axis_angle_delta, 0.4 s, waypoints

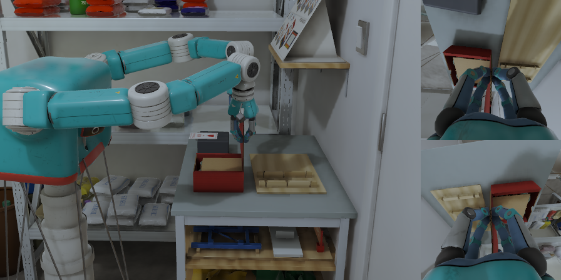R 582 -50 183, 2 18 -98, -68 73 12, 4, tips 0 -9 122, 8 0 123, 0 9 123, -8 0 123. L 564 168 182, 3 -10 -99, 56 83 -7, 3, tips 0 9 122, 7 0 123, 0 -7 123, -9 0 123. Base. Camera 620 -1367 608, -9 95 -31, 100 10 0

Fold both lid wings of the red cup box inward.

right position: -2.2 0.5 -0.1; rotation: 0.03 -0.06 -1.00 26.7; gripper: 0.0; thumb: 0.0 0.6 -0.3; index: -0.9 0.0 -0.5; middle: 0.0 -1.0 -0.6; ring: 1.0 0.0 -0.6
left position: -2.1 -0.8 0.0; rotation: -0.03 -0.07 1.00 26.7; gripper: 0.0; thumb: 0.0 -0.8 -0.5; index: -1.2 0.0 -0.7; middle: 0.0 1.4 -0.8; ring: 1.2 0.0 -0.7
base: 0.0 0.0 0.0
